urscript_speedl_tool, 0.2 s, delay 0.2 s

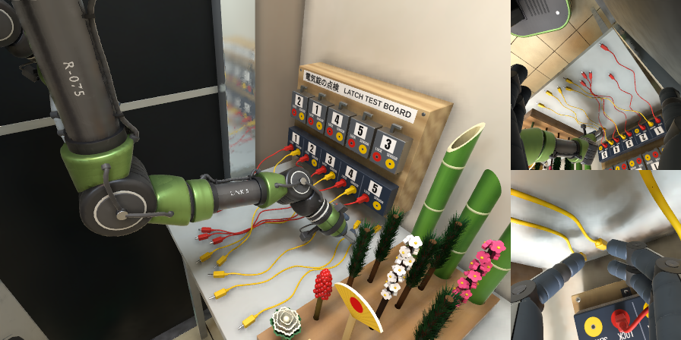R 239 546 544, 59 66 47, -45 -21 87, 22, tips 0 -20 145, 12 19 147, -12 19 146. L -344 257 573, 21 97 9, 21 -14 97, 126, tips 0 75 145, 12 -74 147, -12 -74 147. Base. Camera 1370, 0 56 83, 100 0 0

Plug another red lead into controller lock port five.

speedl(in_tool([0.000, 0.000, 0.000, 0.00, 0.00, 0.00]), a=5) # right
rq_move(211) # right
set_thumb([0.000, 0.000, 0.000]) # right
set_index([0.000, 0.000, 0.000]) # right
set_middle([0.000, 0.000, 0.000]) # right
speedl(in_tool([-0.001, 0.002, 0.001, 0.00, 0.00, 0.00]), a=5) # left
rq_move(0) # left
set_thumb([0.000, 0.000, 0.000]) # left
set_index([0.000, 0.000, 0.000]) # left
set_middle([0.000, 0.000, 0.000]) # left
set_base([0.000, 0.000, 0.00])
